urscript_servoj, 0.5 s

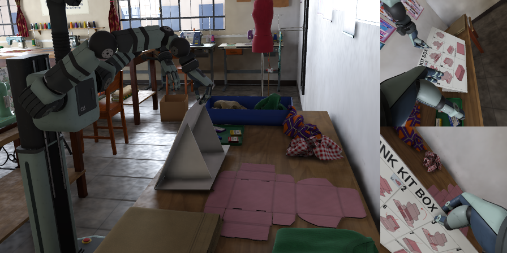R joints 131 -7 56 56 66 -31 -26, 590 -3 261, -17 -1 -99, 99 2 -17, 0, tips 13 31 104, 18 41 105, 7 41 104, -11 42 102. L joints 153 71 63 124 66 -30 -73, 393 238 262, 0 0 -100, -65 76 0, 81, tips 13 10 103, 18 -89 104, 3 -89 105, -11 -90 102. Torso joints 650. Base. Camera 894 -1300 577, -25 92 -29, 97 25 -4
servoj([2.2786, -0.1137, 0.9690, 0.9710, 1.1541, -0.5388, -0.4580]) # right
rq_move(255) # right
set_thumb([0.013, 0.031, 0.104]) # right
set_index([0.018, 0.041, 0.105]) # right
set_middle([0.007, 0.041, 0.104]) # right
set_ring([-0.011, 0.042, 0.102]) # right
servoj([2.6675, 1.2328, 1.0988, 2.1600, 1.1580, -0.5208, -1.2817]) # left
rq_move(0) # left
set_thumb([0.013, 0.010, 0.103]) # left
set_index([0.018, -0.089, 0.104]) # left
set_middle([0.003, -0.089, 0.105]) # left
set_ring([-0.011, -0.090, 0.102]) # left
set_torso([0.650])
set_base([0.000, 0.000, 0.0000])

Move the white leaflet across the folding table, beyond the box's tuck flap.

servoj([2.3186, -0.1298, 0.9390, 0.9196, 1.1734, -0.6105, -0.4986]) # right
set_thumb([0.017, 0.062, 0.088]) # right
set_index([0.015, 0.023, 0.095]) # right
set_middle([0.004, 0.034, 0.101]) # right
set_ring([-0.009, 0.035, 0.099]) # right
servoj([2.6687, 1.2338, 1.0993, 2.1613, 1.1589, -0.5211, -1.2813]) # left
